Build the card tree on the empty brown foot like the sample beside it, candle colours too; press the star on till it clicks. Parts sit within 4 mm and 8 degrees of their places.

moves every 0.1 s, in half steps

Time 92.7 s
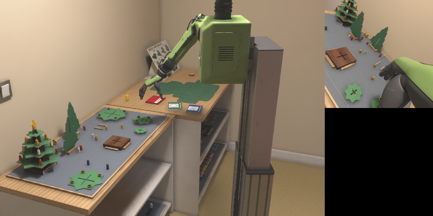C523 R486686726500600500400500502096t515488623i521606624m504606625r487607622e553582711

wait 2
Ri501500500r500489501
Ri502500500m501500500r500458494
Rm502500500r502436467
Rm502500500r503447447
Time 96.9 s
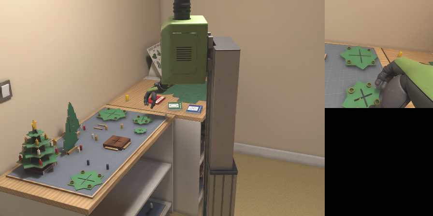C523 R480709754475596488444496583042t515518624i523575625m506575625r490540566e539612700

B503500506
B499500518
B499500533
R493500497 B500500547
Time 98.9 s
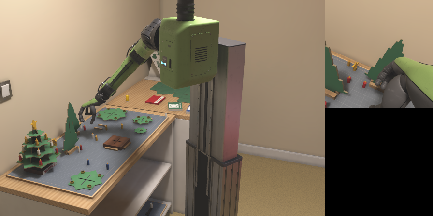C523 R396709697485596476408496538042t515518624i523575625m506575625r490540566e474612684

hold
R494500488496502502500
R490500474492504502500
R481500452486506506500
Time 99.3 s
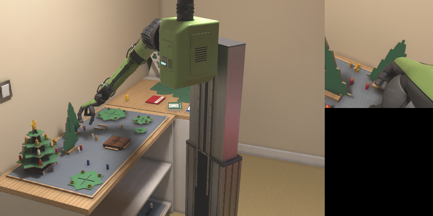C523 R395709694484595472408496540042t515518624i523575625m506575625r490540566e474613684

R471498434480508508500
R469496428478508508500
R473494436480506506500
R480494454486504504500
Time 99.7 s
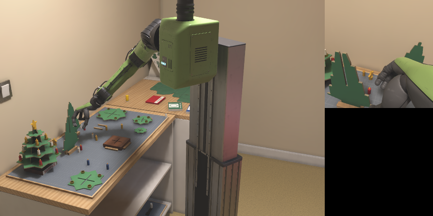C523 R389708680478589460411498545042t515518624i523575625m506575625r490540566e473616682

R488496470490504504500
R494498486
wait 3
R502500500
R502502500
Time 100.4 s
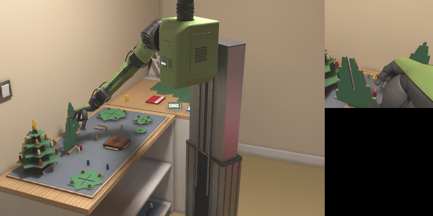C523 R387708677476587458411498546042t515518624i523575625m506575625r490540566e473617682

hold
hold
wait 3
R500498498500498500500
hold
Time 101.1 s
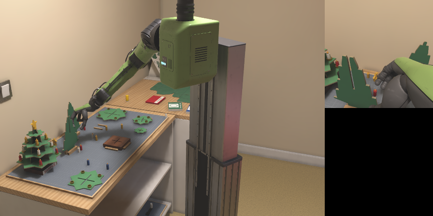C523 R387708677476587458411498546042t515518624i523575625m506575625r490540566e473617682

hold
hold
R494510498500500504500
R490522496502500508500
R486534488502500510500
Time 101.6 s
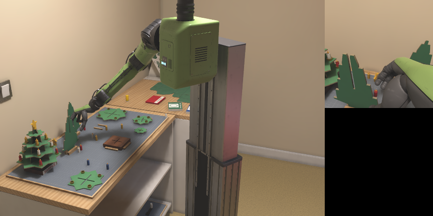C523 R386710676474587458411496545042t515518624i523575625m506575625r490540566e474621679

R486538482502500510500
R488534482502498508500
R492522484502498506500
R496510492
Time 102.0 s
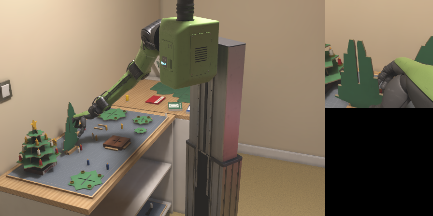C523 R384717673470586459411490544042t515518624i523575625m506575625r490540566e473630672

R500504496
hold
Rt500504500i500497500m500497500
Rt500505500i500496500m500496500
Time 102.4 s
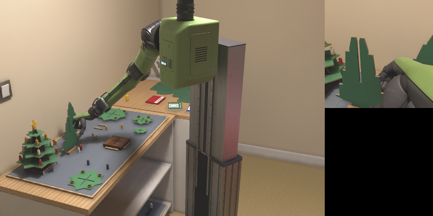C523 R384717673469586459411490544041t515519624i523575625m506575625r490540566e473630672

Rm500496500
Rt500504500i500496500m500496500
Rt500503500i500496500m500496500
Rt500503500i500496500m500496500
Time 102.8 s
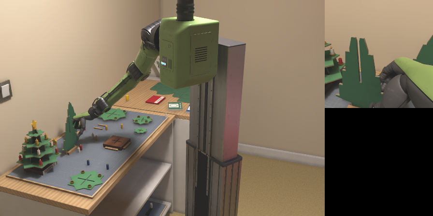C523 R384717673469586459411490544031t515524624i523570625m506570625r490540566e473630672

Rt500503500i500496500m500496500
Rt500503500i500496500m500496500
Rt500503500i500496500m500496500
Rt500503500i500496500m500496500
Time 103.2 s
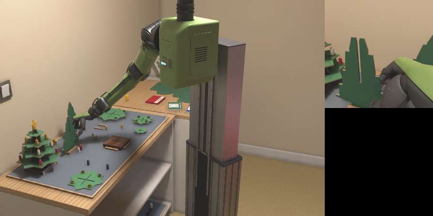C523 R384717673469586459411490544023t515527624i523565625m506565625r490540566e473630672

Rt500503500i500496500m500496500
Rt499504500i500496500m500496500
Ri500496500m500496500
Rt500504500i500496500m500496500
